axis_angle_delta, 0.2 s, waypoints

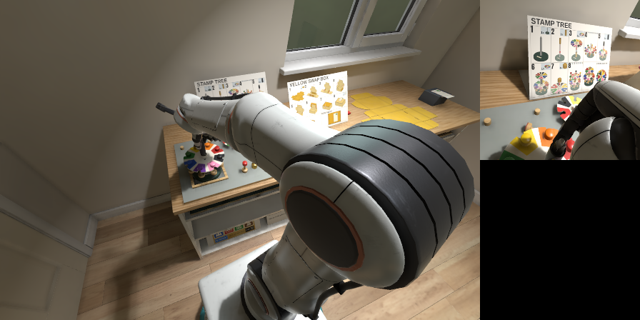R 597 8 193, 24 20 -95, 66 -75 0, 7, tips 21 46 176, 22 86 178, 10 63 89, -14 61 80, -32 60 72. Camera 13 121 688, 62 -31 -72, -44 -90 0

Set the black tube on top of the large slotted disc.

position: 0.0 0.0 -0.7; rotation: -0.19 -0.94 -0.28 0.2; gripper: 0.0; thumb: 0.2 0.9 -0.2; index: 0.2 -0.9 -0.3; middle: 0.0 -0.1 0.1; ring: 0.0 0.0 0.0; little: 0.0 0.0 0.0
